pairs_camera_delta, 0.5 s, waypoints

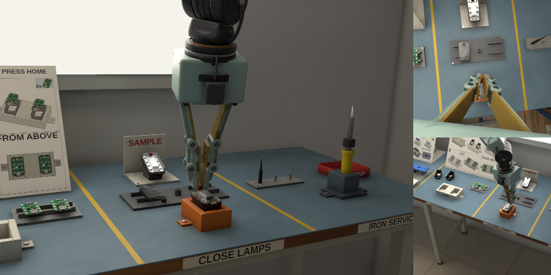R -13 74 925, -8 91 40, 97 -2 23, 7. Camera 350, 4 -98 -21

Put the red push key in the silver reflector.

position x=+0 y=+0 z=+0 rotation rx=+0.1 ry=+0.0 rz=+0.0 grip=+8
